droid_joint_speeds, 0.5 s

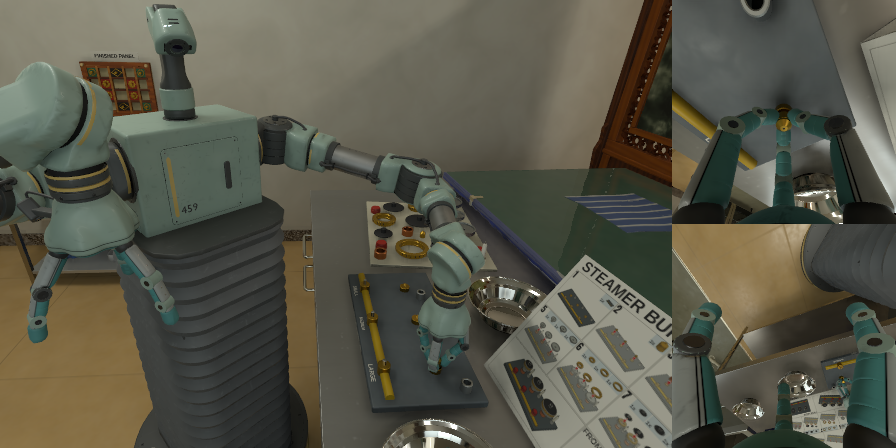R joints 107 56 -74 122 -119 141 108, 367 -265 317, 0 0 -100, 0 100 0, 142, tips 0 -82 147, 71 41 147, -71 41 147. L joints 80 33 -89 79 -129 101 64, 578 209 47, 1 0 -100, 65 76 0, 11, tips 0 14 146, 12 -8 146, -11 -7 146. Torso joints 351. Base. Camera 853 -349 641, -64 62 -45, 69 72 2

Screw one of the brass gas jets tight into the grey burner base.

[0.00, 0.00, 0.00, 0.00, 0.00, 0.00, 0.00, 0.00, 0.000, 0.000, 0.000, 0.000, 0.000, 0.000, 0.000, 0.000, 0.000, 0.16, -0.01, -0.29, 0.01, 0.27, -0.24, -2.06, 1.00, 0.000, 0.000, 0.000, 0.002, 0.002, 0.000, -0.003, 0.001, 0.001, 0.000, 0.000, 0.000, 0.000]
